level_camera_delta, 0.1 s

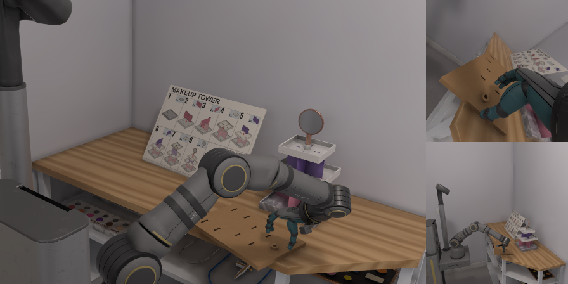R 220 682 1122, -13 98 15, -65 -19 73, 62, tips 13 2 104, 18 76 105, 3 76 105. Base. Camera 736, 2 36 93, 100 -6 0

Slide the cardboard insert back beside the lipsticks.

R498519500500500500481t501509500i500493500m500497500 B500500500
